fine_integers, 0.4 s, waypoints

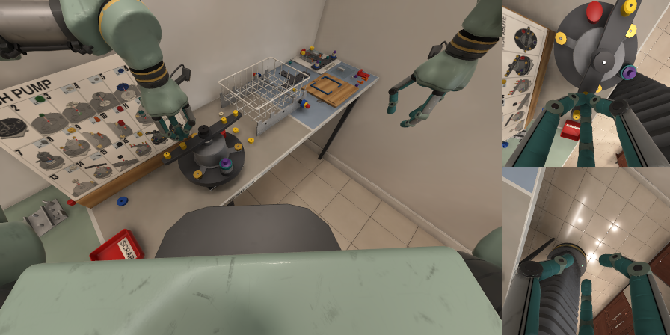R 440 -431 252, -1 -2 -100, -77 -64 2, 45, tips 0 -30 146, 26 16 147, -26 15 146. L 420 173 225, 1 0 -100, 9 -100 0, 0, tips 0 6 147, 6 -4 148, -7 -4 148. Base. Camera 94 -3 559, 53 -2 -85, -4 -100 0
43993,-43081,25173,28229,-13331,-8,4479,0,-3048,14646,2622,1556,14654,-2600,1541,14647,41993,17289,22469,31356,1348,107,0,0,641,14715,605,-440,14757,-693,-426,14759,0,0,0

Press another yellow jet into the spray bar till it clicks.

44094,-43140,25096,28227,-13332,-27,4495,0,-3057,14645,2635,1553,14648,-2613,1539,14642,41164,18259,21354,31406,1338,-7,0,0,181,14502,105,-140,14457,-133,-93,14442,6,-16,-3
